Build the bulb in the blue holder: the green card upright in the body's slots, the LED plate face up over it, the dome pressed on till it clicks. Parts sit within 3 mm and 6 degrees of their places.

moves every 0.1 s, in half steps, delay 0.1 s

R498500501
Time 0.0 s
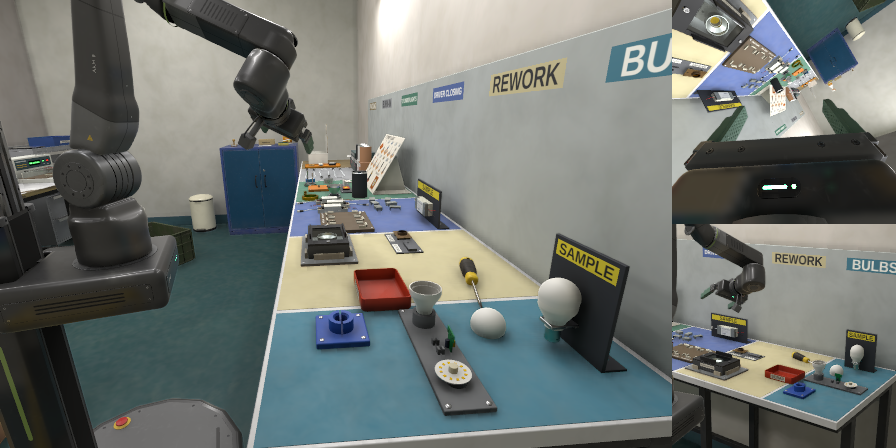C517 R474510464506547588413459527110e402420431

R501502497499498498500
R506504493496494495500
R513510484494488490500
R520518475490480485500
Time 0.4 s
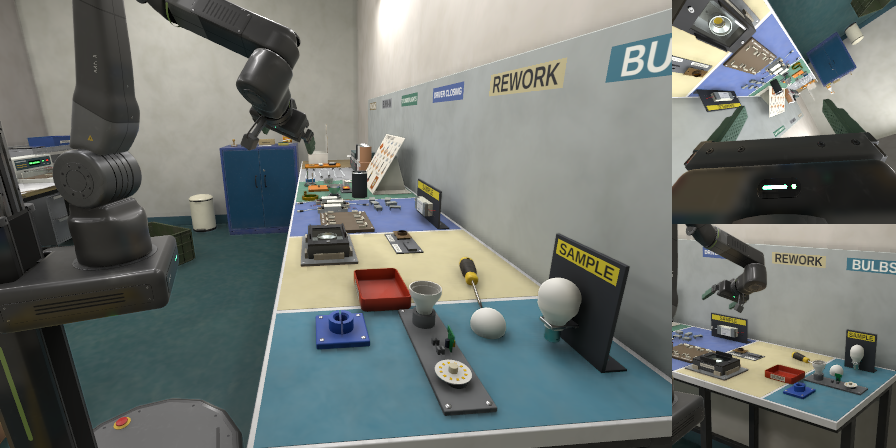C517 R475511463503549587410463524110e405420430

R525524466486476482500
R527526465486474482500
R529528465485472480500
R531528464485472478500
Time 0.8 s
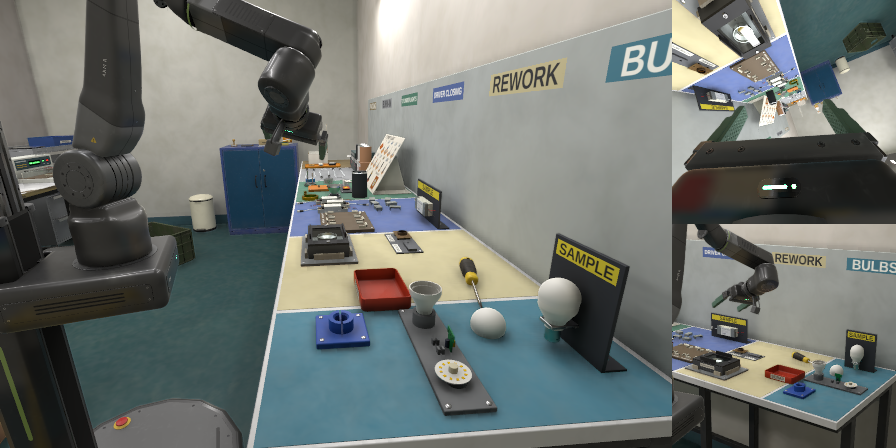C517 R482517455494558581403478509110e415424428

R528526463485472478500
R528526463485472480500
R530526462485472480500
R530526462485472480500
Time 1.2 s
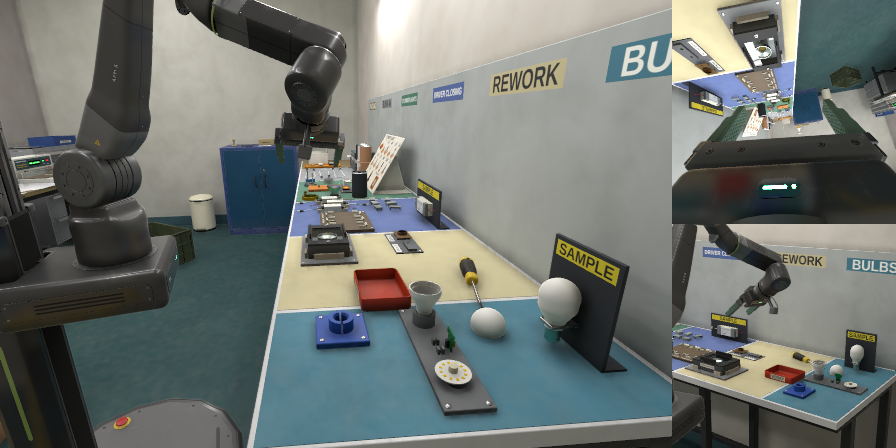C517 R489523446488568573401494489110e424428427

R528526463485474478500
R531526464485474478500
R530524462485472478500
R530526462485472480500
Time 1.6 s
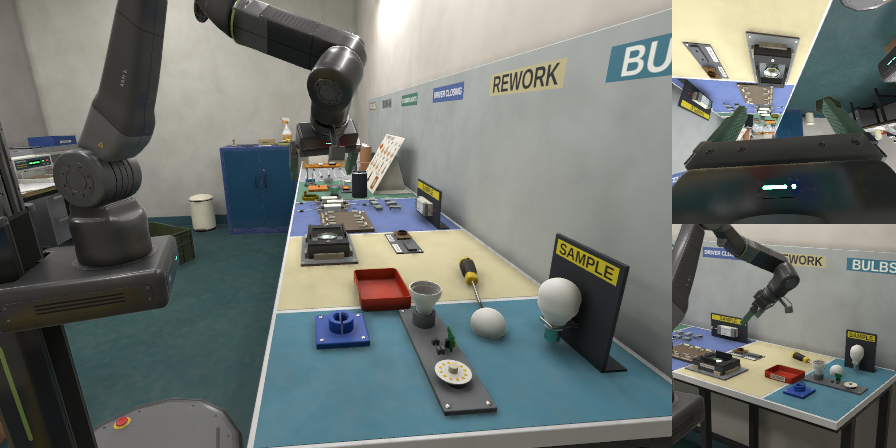C517 R496529438485577562406507468110e431431426

R530526462485474480500
R532526461485474478500
R532524461485472478500
R533524463485472478500
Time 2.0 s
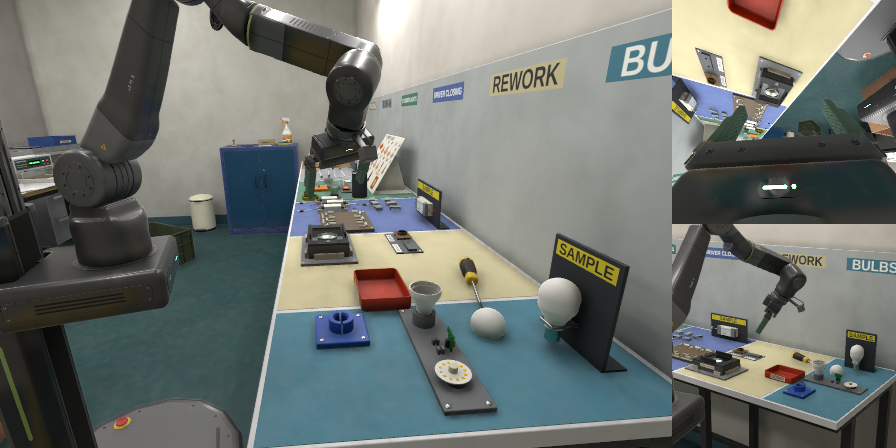C517 R503535429486586550416517448110e436435426

R533524463485474480500
R532524461485474480500
R532524461485472478500
R532524461485472478500
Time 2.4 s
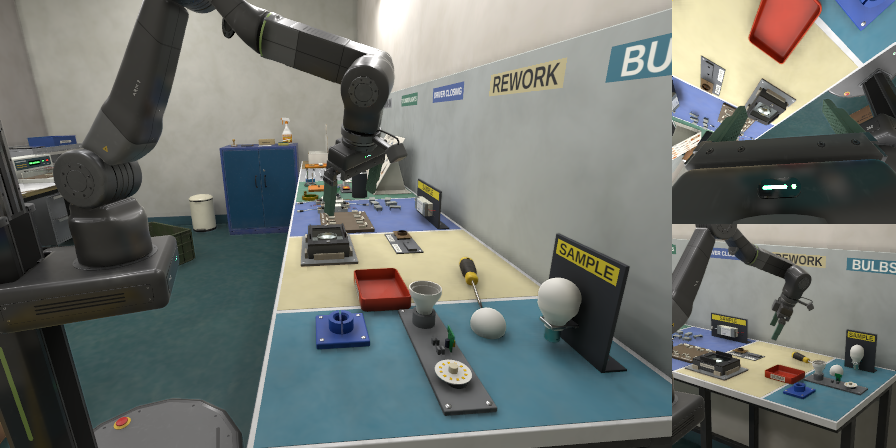C517 R511541420491592538432522430110e441438425

R534524462485472478500
R534524462485474478500
R534524462485474478500
R534522462485472478500
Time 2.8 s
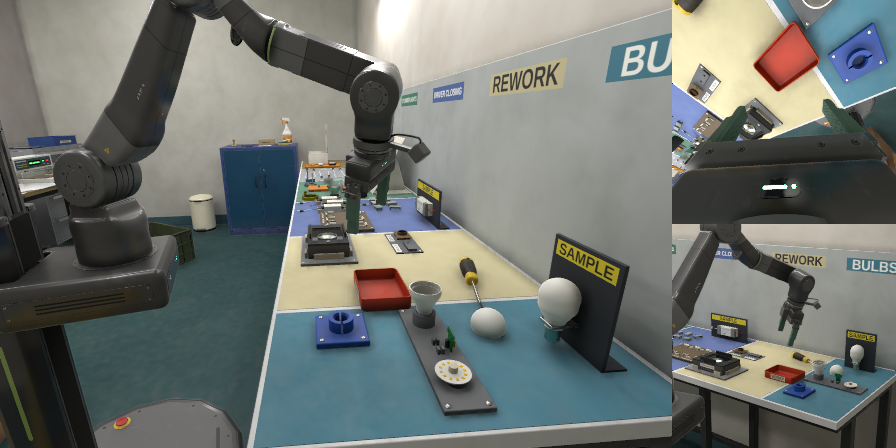C517 R519546412499597526452523415110e444441424

R534522462485472480500
R534522462485474480500
R534522462485474478500
R535522464485472478500
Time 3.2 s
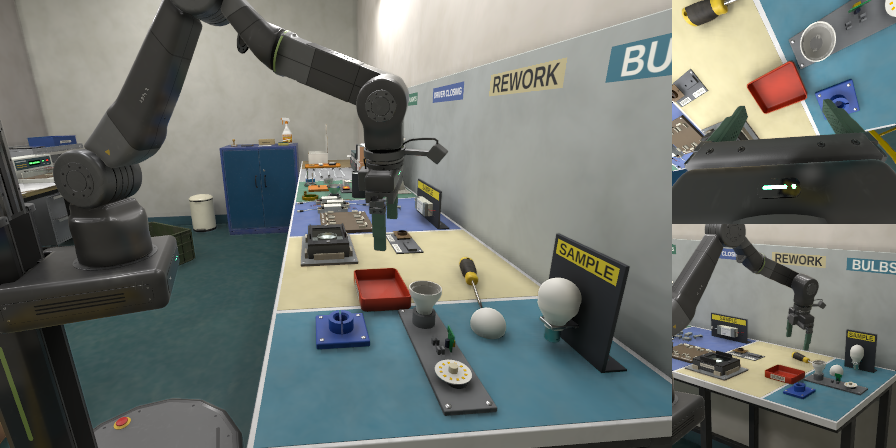C517 R527552403510598517475519405110e448444422

R535522464485472478500
R535520464485474478500
R535520464485474478500
R535520464485474480500
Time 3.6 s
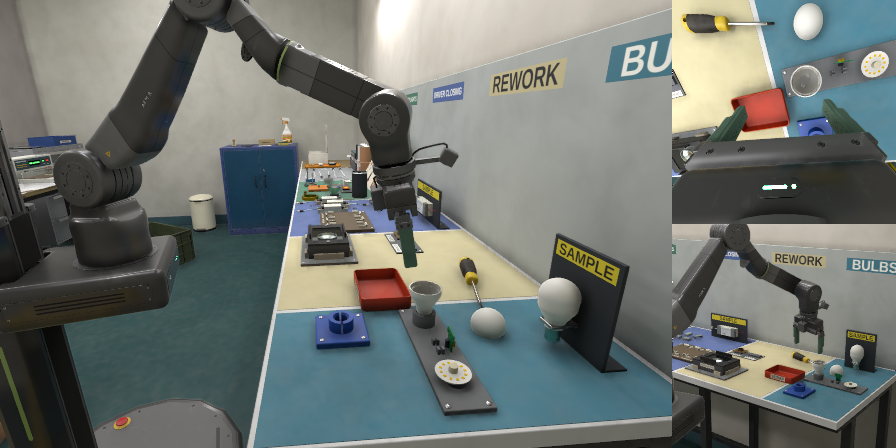C517 R536557395523597509498510401110e451447420

R530518468488476481500
R524514475490480485500
R515508483491486489500
R509504490495492493500
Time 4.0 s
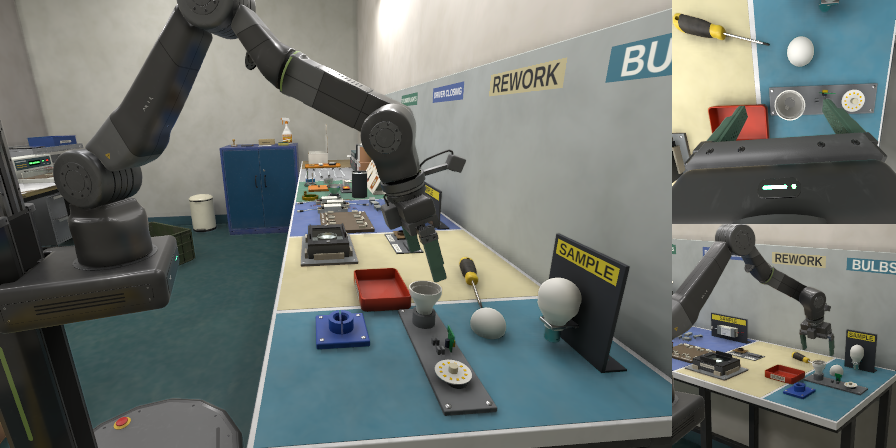C517 R541560389532594506514501401110e454450418

R503502497499496496500
hold
R498498501
hold
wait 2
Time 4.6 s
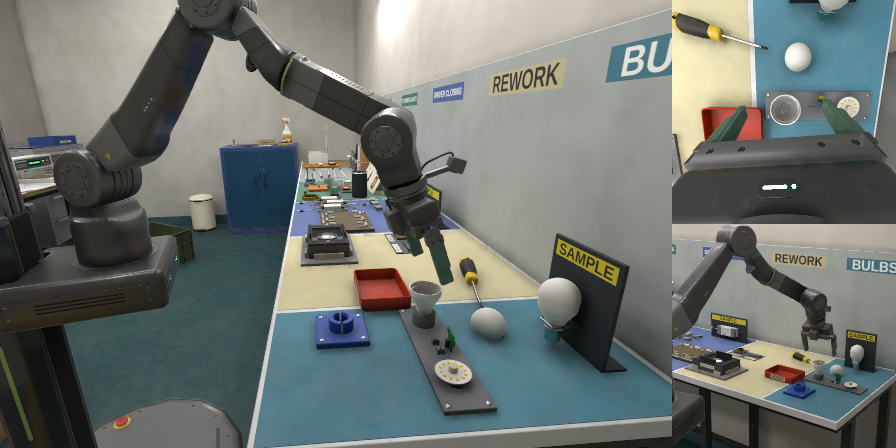C517 R542561389534594506515501401110e454451417

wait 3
R497496503
R495496504
hold
hold
R498498501499500498466
R498506501
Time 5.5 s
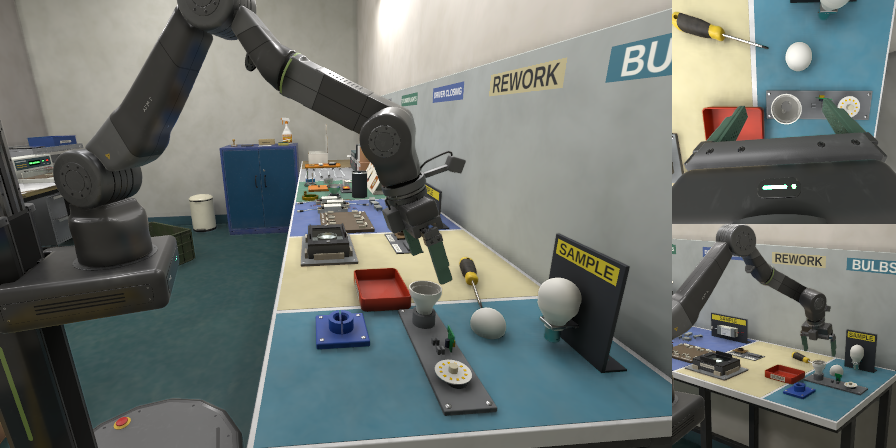C517 R542560389534594506515500401110e454450418

R496516500500500500500
R496534500
R497544499
R496544501
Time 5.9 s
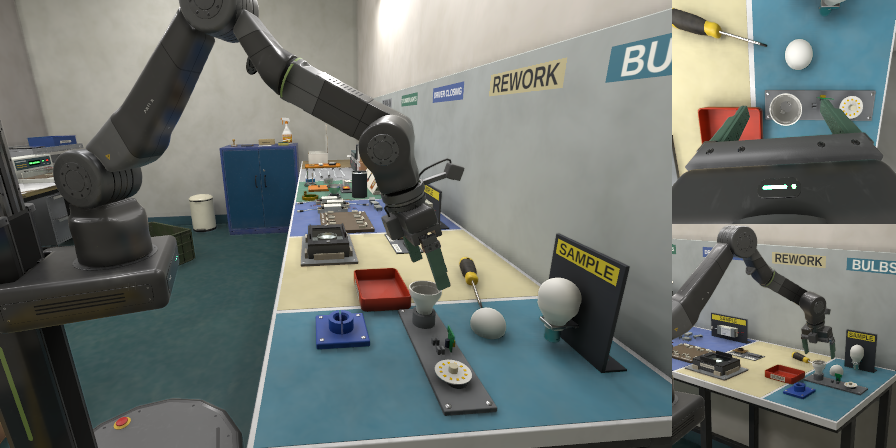C517 R542566389534594506515500401082e456454417

R496538500
R496526500
R496516501
hold
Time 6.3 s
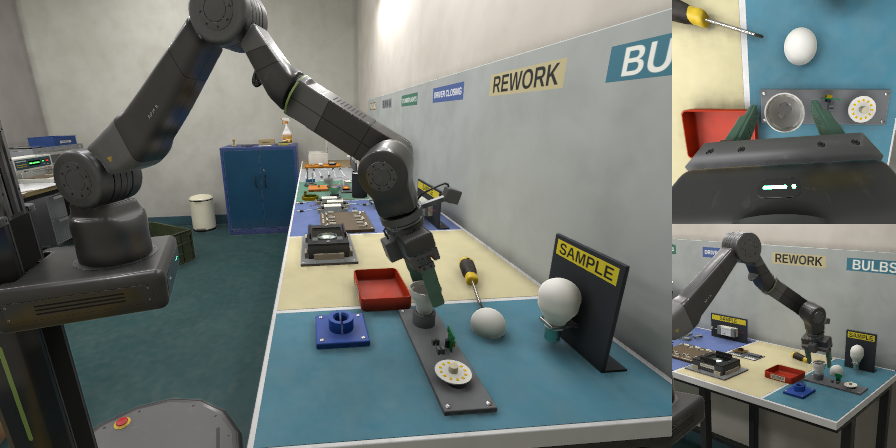C517 R541574388534594506515500401076e459457416

hold
R498498501500500500475
hold
hold
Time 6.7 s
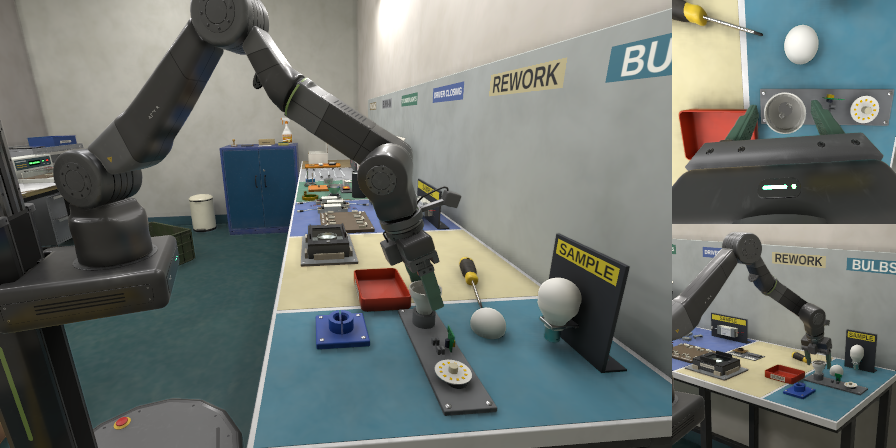C517 R541574389534594506515500401076e459457416

hold
R498496501
hold
R498496501
R498486501500500500495
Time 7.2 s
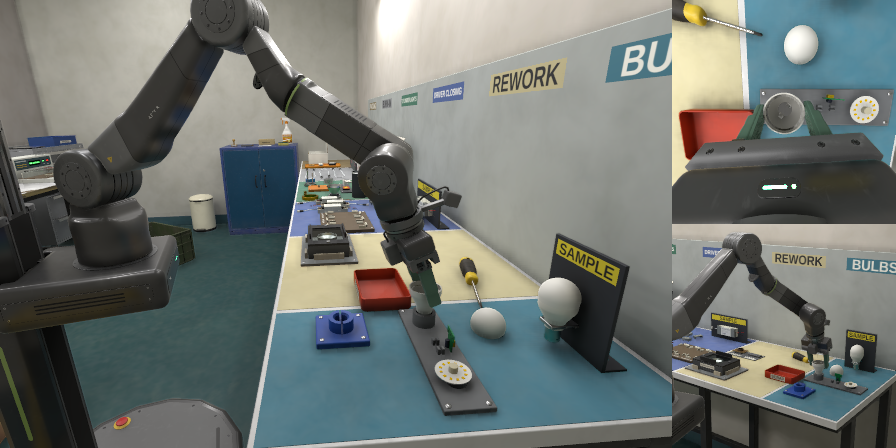C517 R541574389534594506515500401055e459457416

R498470501
R496448501499502498500
R492436501499504498500
R480444499500512500500
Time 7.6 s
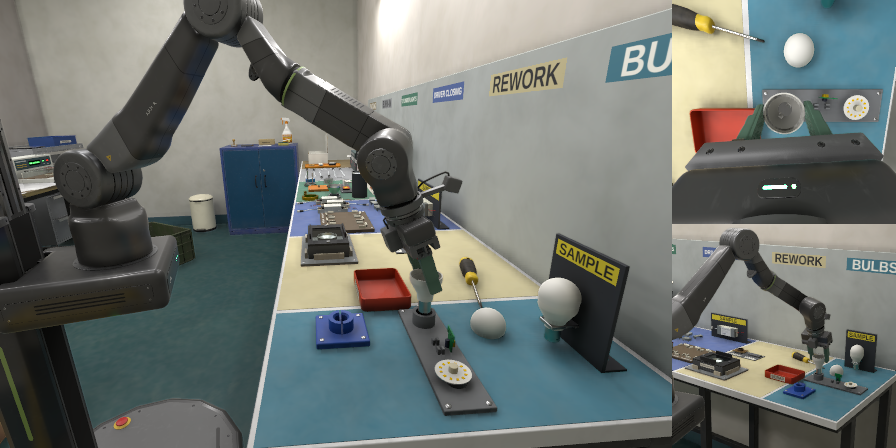C517 R541565389535594505514500401055e455452417

R471462497500520500500
R462478496500528500500
R455488495500532500500
R452494493500534500500
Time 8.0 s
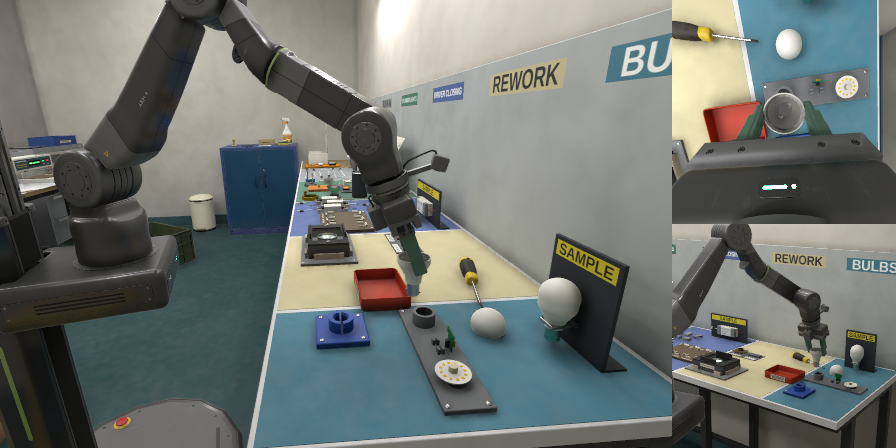C517 R533559387535594498494500400055e448445419

R450498494500536500500
R450498494500536500500
R448498495500534500500
R448498495498534501500
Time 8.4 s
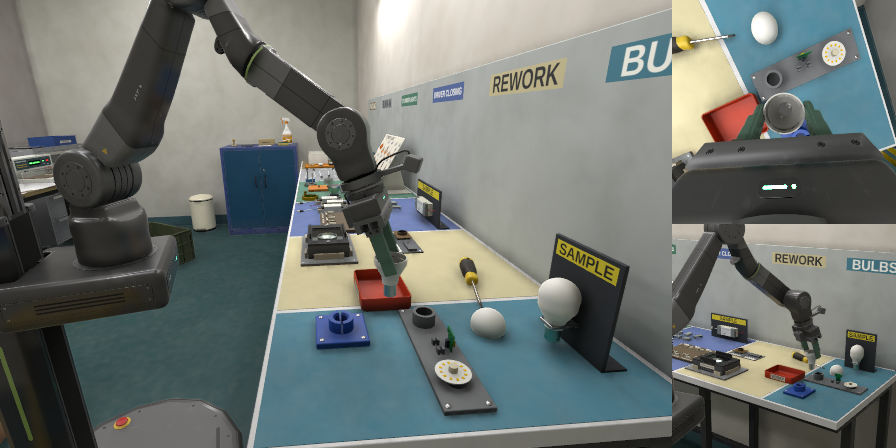C517 R523559386533594490468501405055e443440421

R450500494498536501500
R450498494500536500500
R448498495500536500500
R451500496500534500500
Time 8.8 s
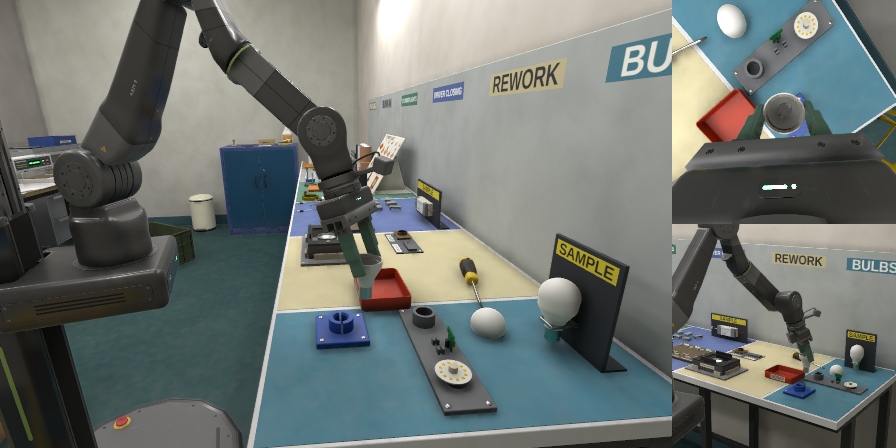C517 R512559384529594481444500417055e439437423

R455506496500530500500
R464516495500524500500
R473524496500518500500
R482524499500510500500
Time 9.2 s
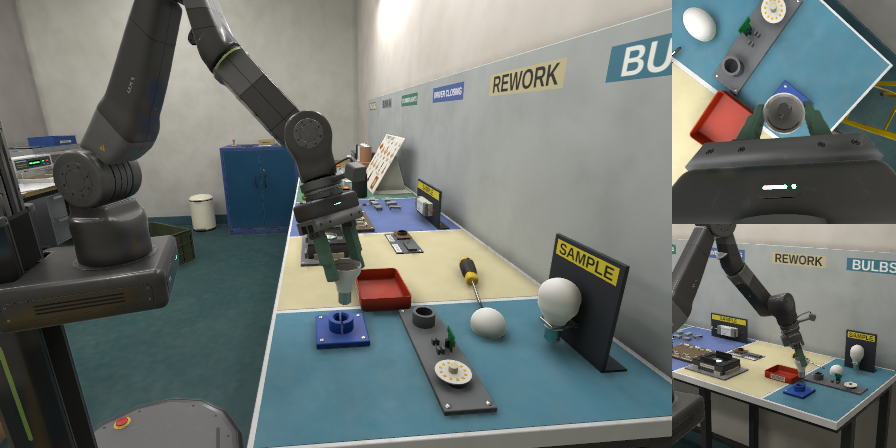C517 R505563383525594476430500429055e438436423

R492518501500504500500
R496510501500502500500
hold
hold
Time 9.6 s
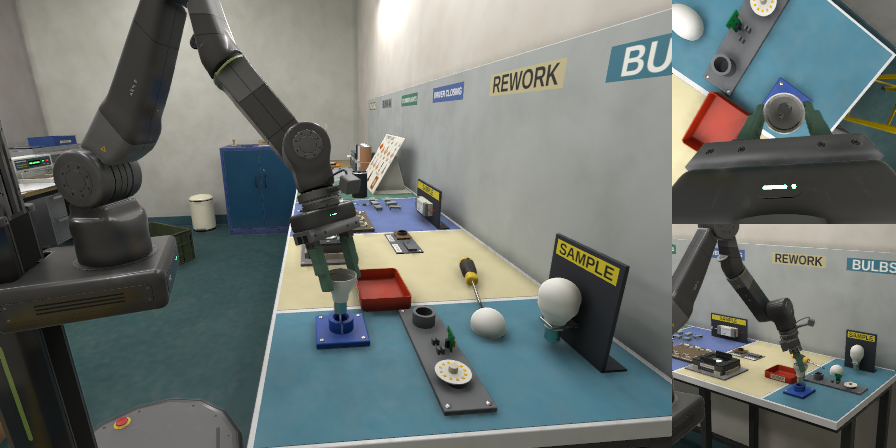C517 R504565383524594475428500431055e440438422

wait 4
R498500501
R501506502503500497500
R501510502503502497500
R498510501
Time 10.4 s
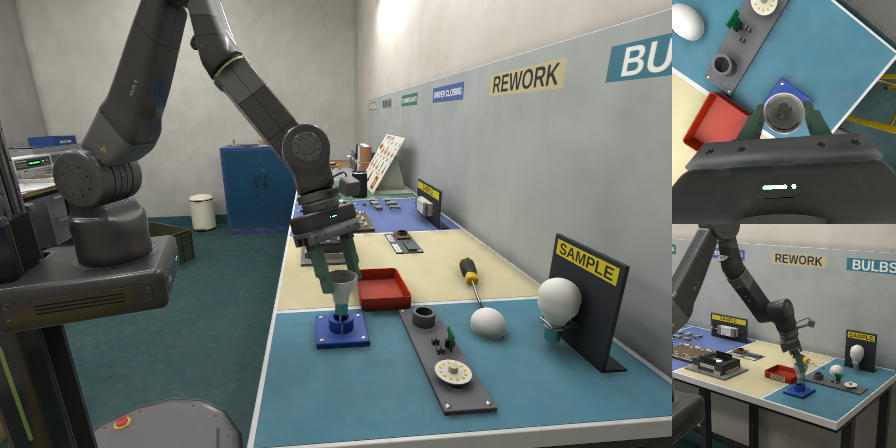C517 R504567383525594476428502431055e441438422

R496508501
R496510501
R498510501
R498510501
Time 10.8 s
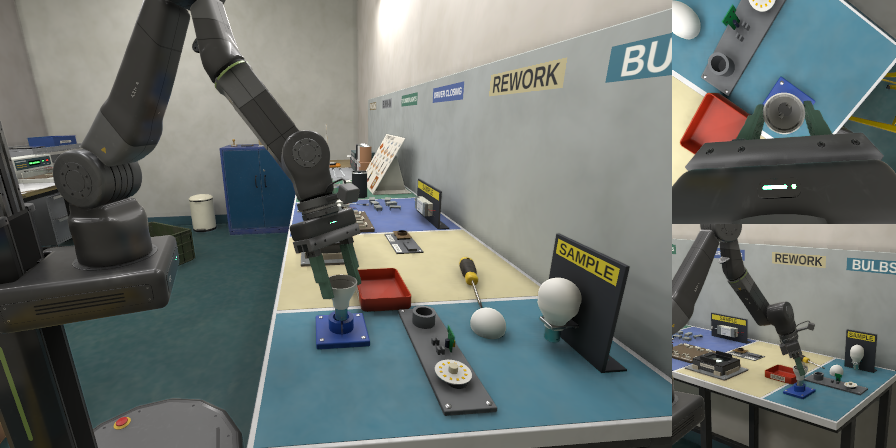C517 R504569383525594476428502431055e442440421

R498508501
R498510501
R498508501
R498510501
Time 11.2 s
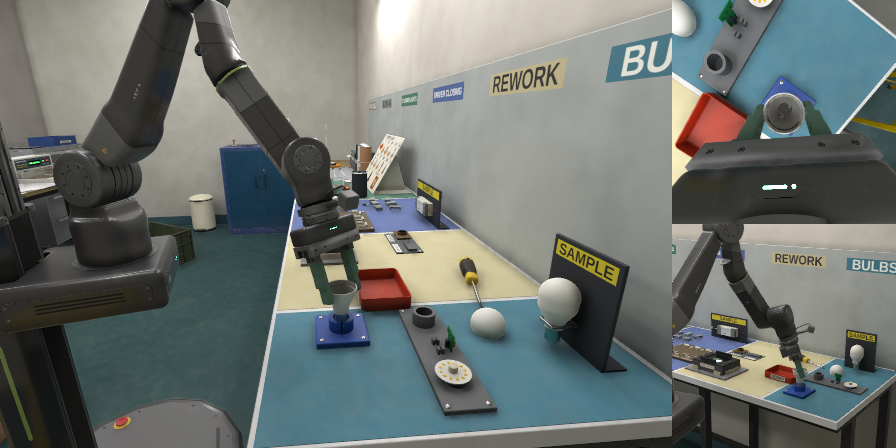C517 R504572383525594476428502431055e444441421

R498510501
R498510501
R498506501
hold
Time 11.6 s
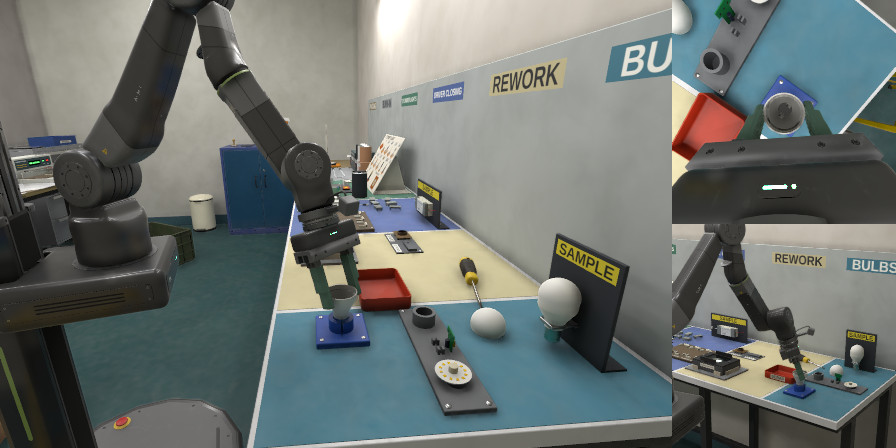C517 R504573383525594476428502431055e445442421

hold
R498498501
hold
hold
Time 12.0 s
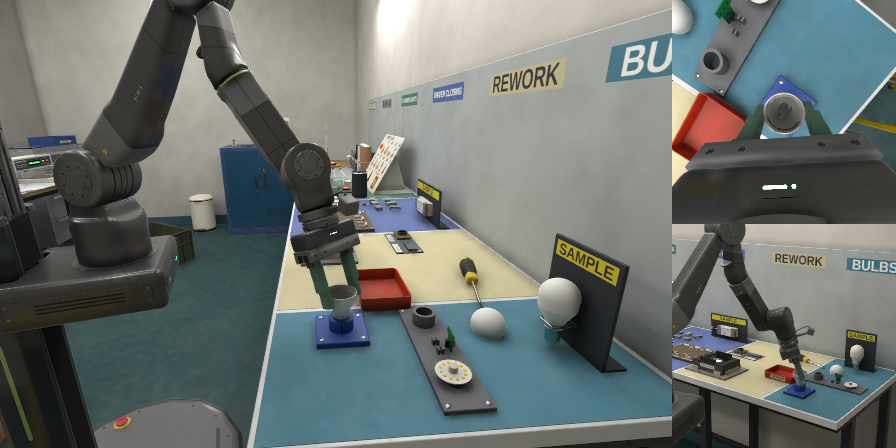C517 R504573383525594476427502431055e445442421

hold
R498498501500500500519
hold
hold
hold
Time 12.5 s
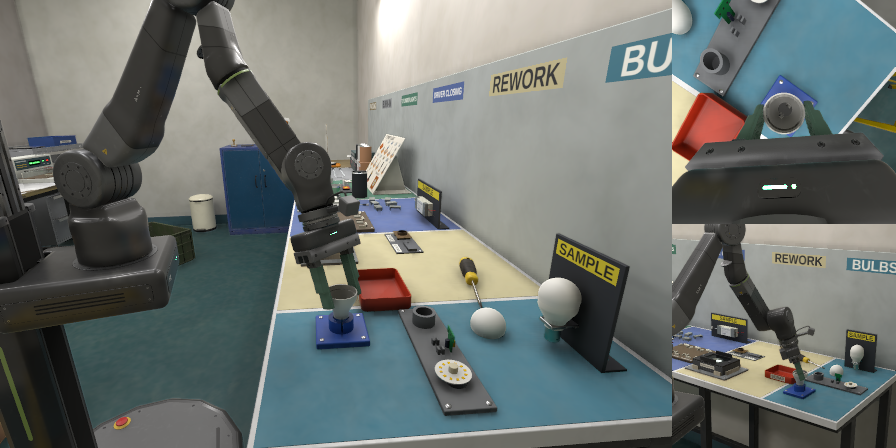C517 R504573383525594476427502431057e445442421

hold
hold
R498496501
R498484501
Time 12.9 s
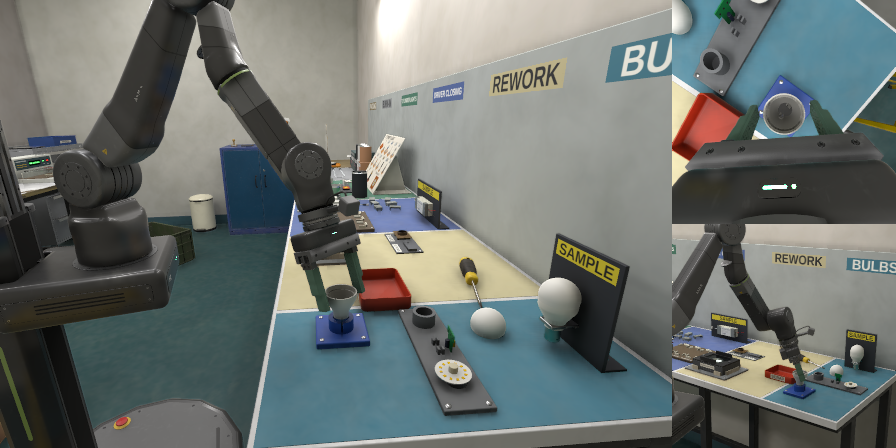C517 R504573383525594476427502431074e445442421

R500468500
R504450499502502499500
R514446497504508500460
R532464489508518503460
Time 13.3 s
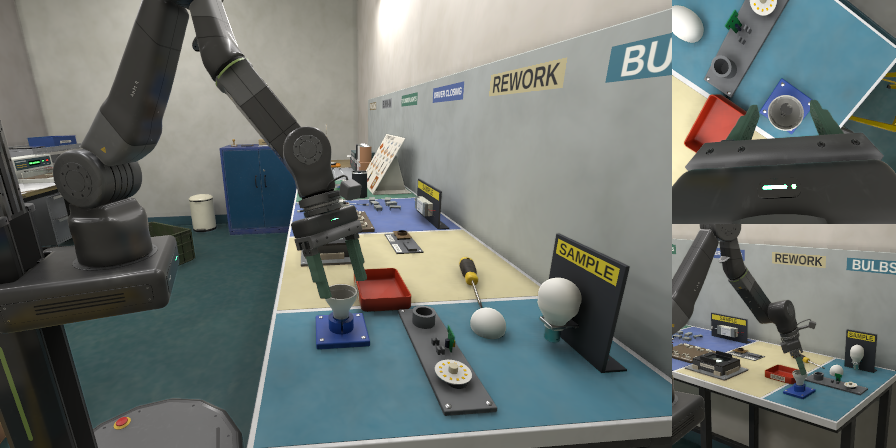C517 R506564383524594477426503433074e440438422

R551488482511526506460
R565502478514532507460
R570506476514534507478
R570508476513534506500
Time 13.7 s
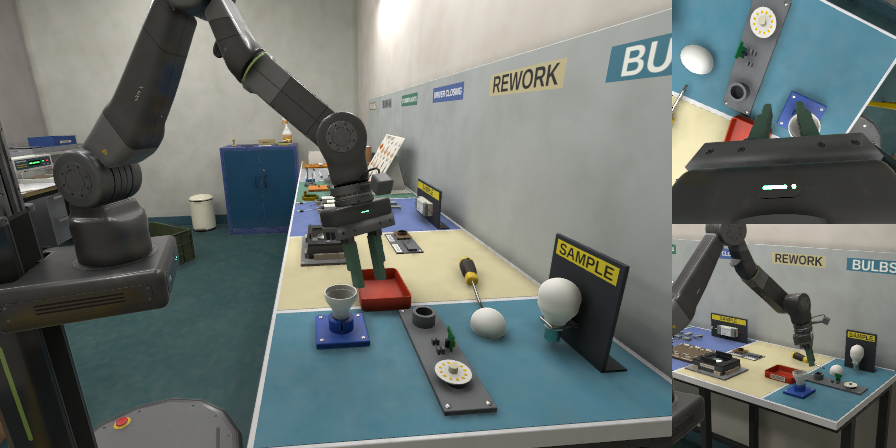C517 R519564378515597482412504452034e448445419

R568510477513534506500
R566512478515536505500
R565516478515536505500
R561524480515534505500
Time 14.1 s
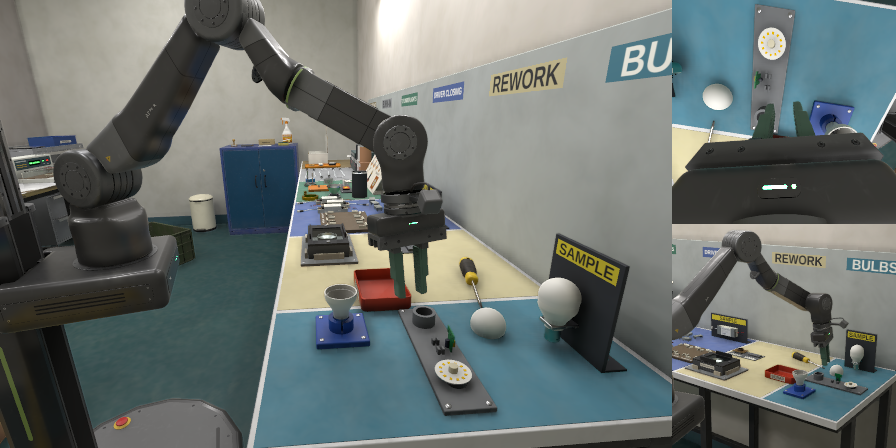C517 R534567373506599490403504477026e460459413

R553530483513530506500
R542530487510526504500
R531526492508522503500
R519518494507514501500
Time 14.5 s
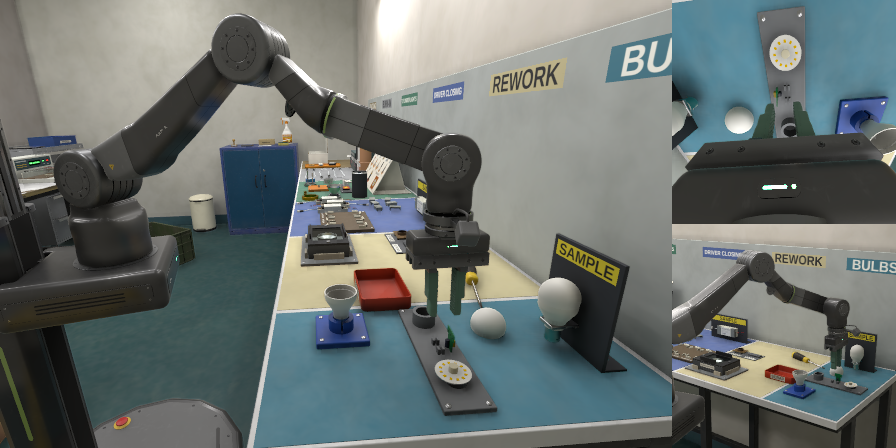C517 R544574370501600498400501498026e469475409

R509510496504508500500
hold
R498500501
hold
